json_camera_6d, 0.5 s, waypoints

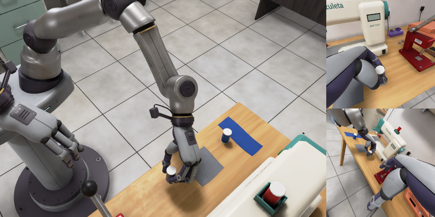R -263 87 662, 0 63 78, 94 25 -21, 106, tips 16 -12 136, 28 115 137, 5 116 138, -18 116 134. L 21 190 793, -40 77 49, -59 -63 51, 21, tips 17 -32 136, 24 -67 137, 5 -71 138, -13 -64 134. Camera 815, 0 -63 -78
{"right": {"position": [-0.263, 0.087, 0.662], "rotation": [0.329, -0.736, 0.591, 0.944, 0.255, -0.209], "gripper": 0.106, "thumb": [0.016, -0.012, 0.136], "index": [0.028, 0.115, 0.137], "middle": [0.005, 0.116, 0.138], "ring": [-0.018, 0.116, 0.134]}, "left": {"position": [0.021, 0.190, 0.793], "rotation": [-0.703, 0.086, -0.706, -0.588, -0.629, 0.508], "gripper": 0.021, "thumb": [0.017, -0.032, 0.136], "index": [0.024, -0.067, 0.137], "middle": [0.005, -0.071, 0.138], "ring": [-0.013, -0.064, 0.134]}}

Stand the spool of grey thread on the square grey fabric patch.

{"right": {"position": [-0.263, 0.087, 0.662], "rotation": [0.329, -0.736, 0.591, 0.944, 0.255, -0.209], "gripper": 0.106, "thumb": [0.016, -0.012, 0.136], "index": [0.028, 0.115, 0.137], "middle": [0.005, 0.116, 0.138], "ring": [-0.018, 0.116, 0.134]}, "left": {"position": [0.111, 0.146, 0.833], "rotation": [-0.616, 0.162, -0.771, -0.704, -0.553, 0.447], "gripper": 0.006, "thumb": [0.017, -0.040, 0.134], "index": [0.024, -0.062, 0.136], "middle": [0.005, -0.068, 0.136], "ring": [-0.013, -0.064, 0.134]}}
